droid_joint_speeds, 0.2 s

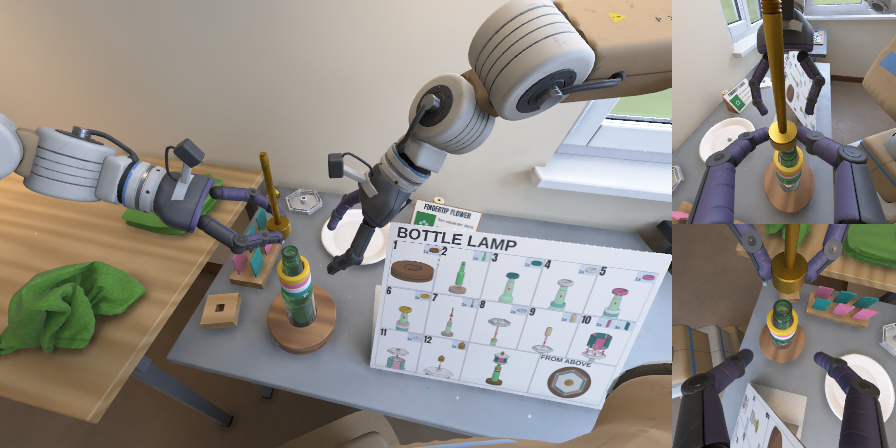R joints 126 43 -108 127 -47 13 -159, 365 -120 261, 17 50 -85, 95 -32 0, 71, tips 0 -44 146, 0 43 147. L joints 82 19 -59 83 -68 27 145, 393 -37 302, -24 -85 -47, -96 27 0, 26, tips 0 21 145, 0 -22 146. Torso joints 407. Base. Head -20 45. Camera 108 -29 578, 66 -24 -71, -34 -94 0

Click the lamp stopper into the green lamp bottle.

[0.00, 0.00, 0.00, 0.00, 0.00, 0.00, 0.00, 0.44, 0.000, 0.000, 0.000, 0.000, 0.000, 0.000, -0.13, -0.04, -0.06, 0.02, 0.05, -0.08, -0.08, 0.91, 0.000, 0.000, 0.000, 0.000, 0.000, 0.000, 0.000, 0.000, 0.000, 0.00, 0.00, 0.00]
